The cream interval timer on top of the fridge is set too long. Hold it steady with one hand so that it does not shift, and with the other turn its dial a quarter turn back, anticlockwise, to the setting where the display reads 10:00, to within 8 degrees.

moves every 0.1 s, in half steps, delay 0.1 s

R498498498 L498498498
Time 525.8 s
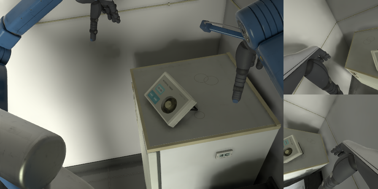C544 R561627390500600499554501584136t521485675i530648677m506649678r482650673l460647646e577626275 L446641500501600500446500416136t521516675i530352677m506351678r482350673l460353646e334640464

hold
Li501500500m501500500r500515502l500503502
Li503500500m502500500r500559491l502532509
Li503500500m503500500r502583458l508576494
Lr504567425l510584453
Lr503529441l506547435
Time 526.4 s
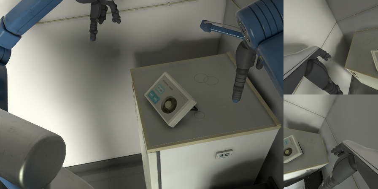C544 R561627390500600499554501584136t521485675i530648677m506649678r482650673l460647646e577626275 L446641501501600500446500416136t521516675i533352677m509351678r485439626l468434635e334640464

Lr501505474l501510454
Lr500500496l500499481
Li501502501r500499494l501500493
R496502502498502502500t500503501i500497501m500496500r500496500l500497501 L501500490502502498500t500496501i501507501m500504500
R495508510496502504500t500507501i500493501m500493500r500493500l500495503 L506504481504504498500t500493502i500510501m500507500
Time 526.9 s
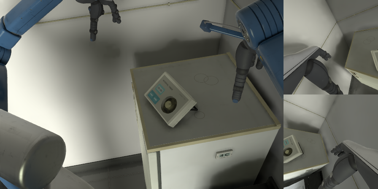C544 R561627390500600499554501584136t521485675i530648677m506649678r482649673l460647646e577626275 L447641500501600500446500416136t521516675i534353678m509351678r486443596l470445585e334640464

R494518527495506508500t500510501i500490501m500490500r500491500l500493504 L513512467506508495500t500491501i500510500m500510500
R495528541491510513500t500510500i500490500m500490500r500490500 L524520450507514493500t500490500i500509499m500510500
R497536552487512515500t500510500i500491500m500490500r500490500l501494503 L531524437511518491500t500490500i500509500m500510500
R493540559485512517500t500510500i500491500m500490500r500490500l501494503 L536528429513518489500t500490500i500510500m500510500
R491544561486514519500t500510500i500490500m500490500r500490500l500492503 L538530424513520487500t500490500i500510500m500511500e488524503
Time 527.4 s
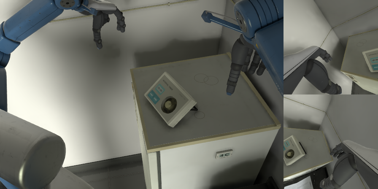C544 R560634400489599491559514579111t521500677i530632678m506633678r482634673l461637651e577624285 L453646489507599508438511423110t522500677i534371678m509367678r486443595l470444585e332644465

R491546561486514519500t500510500i500490500m500489500r500489500l500492503 L537530422511522487500t500489500i500510500m500511500e490522503
R491546559486514519500t500511500i500490500m500489500r500489500l500493502 L535530423511522487500t500490500i500510500m500510500e496524504
R493548557486514519500t500511500i500490500m500489500r500490500l500492501 L537532422511520487500t500490500i500511500m500510500e501524506
R493550557488514519500t500510500i500490500m500490500r500490500l500491501 L540532424513520487500t500490500i500505500m500510500e506520505
R491550557488514519500t500503500i500496500m500495500r500495500l500491500 L540532426513520489500t500492500i500504500m500505500
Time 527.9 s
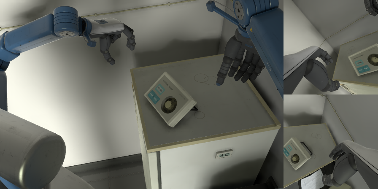C544 R557647416468592479564538567077t521517677i530615678m506615678r482616673l461623655e576623303 L465655469520596518427527438076t522484677i534388678m509384678r486443595l470444585e329649465

R491550555485514517500t500502500i500496500m500496500r500496500l500495500 L540534426511522489500t500497500m500504500
R489552553485514517500t500503500m500498500l500496500e486512573 L542534426511522487500t500502500i500501500m500501500
R487554553488514519500t500504500i500496500 L540536428513522487500t500497500i500503500m500504500r500500498l500500499
R486554551488514519500t499500500i500499500 L540536428513522487500t500499500i501500500m500501500r500500499l501500500
R486556547486514519500t500502500i500499500l500499500 L540536428511520487500t500497500i500501500m500501500l501500500
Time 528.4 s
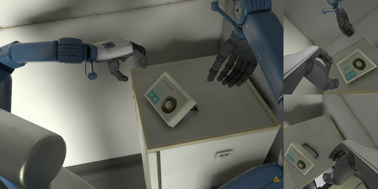C544 R553663433446580472562560550066t521523677i530609678m506610678r482611673l461614655e573628325 L478666449535590526419543459065t522477677i534391678m509391678r486443593l470444584e334656468

R484558544486514519500t500501500i500501500 L542538430511520489500t499500500i500499500m500499500l500500501e533530513
R483560538487514517500t500501500 L543540436513520489500e533534513
R483558530487514517500 L541542442513520489500e535540511
R482552520489512515500 L538540451509518489500
R479546510491510513500 L533536463507516491500
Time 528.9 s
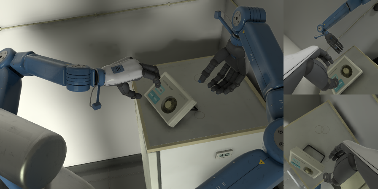C544 R548677442431566469556575535065t521523677i530610678m506610678r482611673l461614655e571635337 L489675435547583529419554478066t521477677i534390678m509390678r486443594l470444585e342662471

R482534502493508509500 L524528478505512494500
R488522497497506506500 L513520491504508496500
R492508497498502502500 L506512497502504496500
R496502496
R496498498500500500500
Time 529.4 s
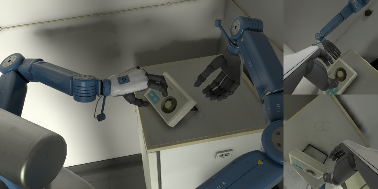C544 R545684443426560470553580528065t521523677i530610678m506610678r482611673l461614655e571641339 L495681431553580528420558486066t521477677i534390678m509390678r486443594l470444585e346670472

hold
hold
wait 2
R497496494 L498496496
hold
L498496496
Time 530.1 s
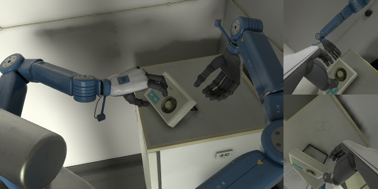C544 R545684443426560470553580528065t521523677i530610678m506610678r482611673l461614655e572641339 L495681431553580528420558486066t521477677i534390678m509390678r486443594l470444585e346670472

hold
hold
R485508491t500502500i500497500m500498500r500498500l500499500 L502504500t500497500i500502500m500502500
R473520484i500498500m500499500r500497500l500497500e505508494 L508510503t500494500i500506500m500506500
R464526481t500506499i500496499m500498499r500497500l500497500e507508491 L516516505t500491500i500509500m500509500
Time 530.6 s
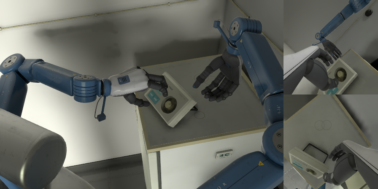C544 R543686442426560470553580528063t521524677i530608678m506609678r482610673l461613655e572641338 L495682431553580528420558486063t521476677i534392678m509391678r486443594l470444585e346671472

R462526481t500499500i500499500m499500500e507512491 L519520506502500500500t500490500i500510500m500510500
R462528483t500503500i500497500m500499500e506514495 L519524506t500489500i500510500m500510500
R467526487t500500501i500499500r500499500l500499500e504514498 L519524508t500496500i500505500m500505500
R473516490t500504500i500496500m500496500r500495500l500496500e500508504 L519524508t500496500i500504500m500504500
R483510491t500506500i500494500m500493500r500492500l500492500 L519524508t500497499l501500499
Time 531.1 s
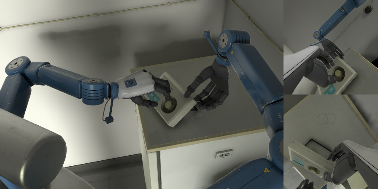C544 R533694438426560470553580528056t521528677i530604678m506607678r482606673l461609655e575643334 L501689434553580528420558487036t521463677i534405678m509405678r486443594l470444585e351676473

R492502495t500509500i500491500m500490500r500490500l500490500 L517522507t501493498i499504499m500504499r500499497l501500497
Rt500511500i500490500m500490500r500490500l500490500 L512520505t500499500i500501500m500501500r500499500l501500500
Rt500509500i500495500m500490500r500495500l500495500 L508516503i500499500r500500501l500500501
Rt500498500m500495500r500495500l500495500 L504508502
Rt500503499i500497499m500501500r500495500l500495500 L502502500
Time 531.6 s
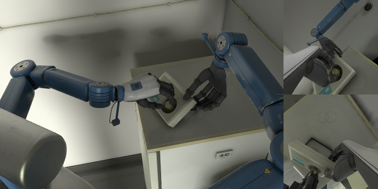C544 R532694438426560470553580528037t521537677i530595678m506594678r482594673l461597655e575644333 L505694436553580528420558487031t521460677i534407678m509408678r486443594l470444584e353680473

Rt500508498i500495499m500500499
Rt501514497i500493499m500498499
Rt501514497i500493498m500497499
Ri500492498m500496499l500499500
hold
L500502500
Rt501513497 L502508502e500504500
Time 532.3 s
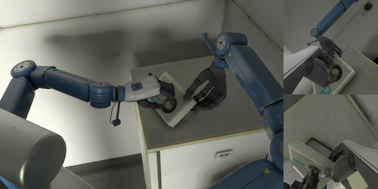C544 R532694437426560470553580528036t522538677i530594678m505595678r482589673l461592655e575644333 L505694436553580529420558487032t521460677i534407678m509407678r486443594l470444584e354680473

L506512503e504508500
L508512505500500498500e504512500
L508512503t500496500i500503500m500503500
L504508502t500492500i500506500m500507500
L502504500t500494500i500509500m500505500
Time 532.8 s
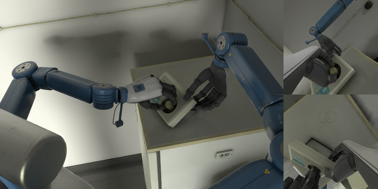C544 R532694438426560470553580528035t522538677i530594678m505595678r482589673l461592655e575644333 L508698438554579528420559487028t521458677i534408678m509409678r486443594l470444584e354682473

Lt500501500i500501500m500505500
Lt501494498i499502499m500502499r500500499l500500499
Lt502487496i499504498m500505497r500500496l501500496
Lt502481495i499507498m500507497
L498498496496496498500t502483495m500507497r500500496l501499496
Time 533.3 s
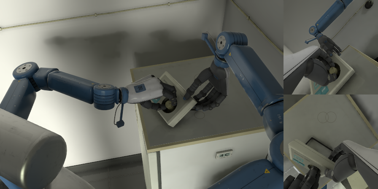C544 R533694438426560470553580528035t522538677i530594678m505595678r482589673l461592655e575644333 L508698438554579528420559487023t521456676i534411678m509412678r486443591l470444582e354683473

L498498496492488495500i499507498m500508497r500500496l501499496
L498498496483474491500r500500496
L498498496475460488500t503484496r500499496l500499497
L498498496469452485500r500499496l500499497e572542496
L498498496466448481500
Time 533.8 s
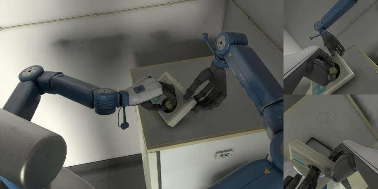C544 R533694438426560470553580528035t522538677i530594678m505595678r482589673l461592655e575644333 L508698438554579528428561466022t519455676i534411678m509411678r486443585l470443577e361689473

L498498496464444481500t505484496r499499497l500499497
L500498496464442483500e609536483
L500498496464444483500i498507498r499498498l500499498
L500498496464444483500
L498498496469452487500e586512476
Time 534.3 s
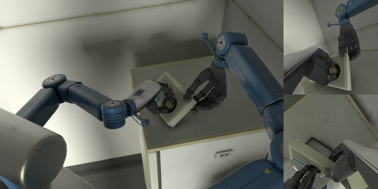C544 R533694438426560470553580528035t522538677i530594678m505595678r482589673l461592655e575644333 L508698437555579527473548417022t521455677i534411678m509411678r486441581l469441573e390703467

L500498496479468492500r500498499e548462496
L500498496488480495500e521410510
R494498499 L498498496490482497500e508382517
L496498498490482497500e509388509
Re495502512 L496496498488484497500e506410503
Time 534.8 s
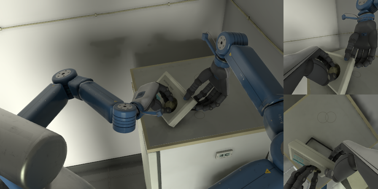C544 R533694437426560470553580528035t522538677i530594678m505595678r482589673l461592655e575643333 L508699437555579529500535406022t521454677i534411678m509411678r486439580l469441572e398681468

Re495504512 L496496498488484497500e508422499
R494498499 L496498498481476494500e517406490
L496496498477468490500e521398486
L496496498479470492500e521424484
L498496498486480495500e513454489
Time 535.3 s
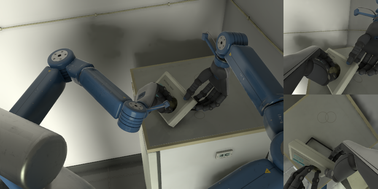C544 R533694437426560470553580528035t522538677i530594678m505595678r482589673l461592655e575643333 L508699437555579529523519405022t522454677i534410678m509411678r486439580l469441572e402658466

L496496498492490499500
hold
L496498500
hold
hold
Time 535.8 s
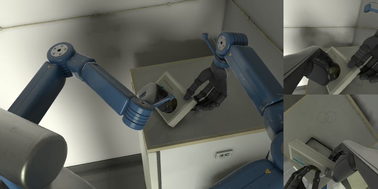C544 R533694437426560470553580528035t522538677i530594678m505595678r482589673l461592655e575643333 L508698437553580529530514406022t522454677i534410678m508412678r486439580l469441572e403656465

Lt503486496i498509497m499510496
hold
L494498499
hold
L494498499
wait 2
Lt501492498i499505499m500505498e494488501
Rt500509499i499493499 L492496499t500499500i500501500m500501500e492476499
Rt500503500i500498500m500499500 L492492497t500501500i500499500m500499500e492474499
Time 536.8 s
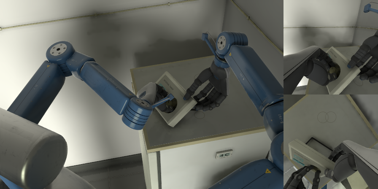C544 R533694437426560470553580528036t522538677i530594678m505595678r482589673l461592655e575643333 L508698437554579529530514406023t522455677i534410678m508412678r486439580l469441572e402653465

Rt500500499i500501500m500501500 L490488495t500499500i500501500m500499500e492470497
Rt500500499r500501500l500501500 L483478491t500499500i500500499e489456493
Rt500500499i500501500m500501500r500502500l500502500 L475466488t500501500m500499500e481438490
R502492500t500499500i500501500m500502500r500502500l500502500 L468454483t500505500i500496500m500496500r500501502l500501502e473418484
R510486503t500497500i500503500m500503500r500504500l500504500 L464450481t500508500i500492501m500493500l500502505e466404477
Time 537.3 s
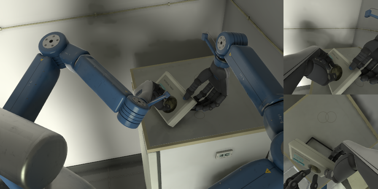C544 R533694438426560470553580528040t522535676i530596679m505596678r482591673l461593655e575643333 L503692435554579529530514406027t522457677i534408678m508410678r486440580l469441573e399638462

R525474512t500494501i500507500m500506500r500508500l500508500 L464446481t500510500i500490501m501490500r500503508e463398469
R540462517t500492501i500509500m500509500r500512500l500514500 L464450483t500511500i500489500m501489500r500502505l501502507e461406467
R548456520t500491500i500510500m500510500r500513500l500516500 L469456485l501500505e466438479
R548458520t500492500i500508500m500508500r500513500l500512500 L475466488i500497500r500500503l500499504e475470490
R538468517r500508500 L483476493l501500502e483480493
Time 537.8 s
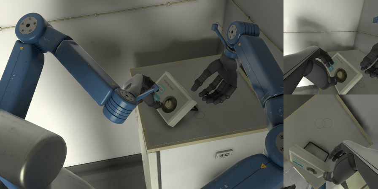C544 R544685442426560470553580528063t521524677i530609679m505609678r482608673l461613655e572640338 L496680431554579529530514406054t522470677i534395678m509396678r486442588l469443581e390617455

R521478510t500498500 L490486497i500501500r500500503l501500502e487482493
R508488503 L492492497r500500503e492488497
Lr500500503l500501501
Lr500500503l500501501
hold
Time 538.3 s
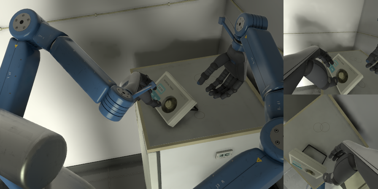C544 R548682443426560470553580528067t521523677i530611679m505611678r482611673l461614655e571639340 L494679430553580529530514406054t522471677i534396678m509396678r486442593l469444584e388613454

hold
hold
R494498501
R492498501
hold
hold
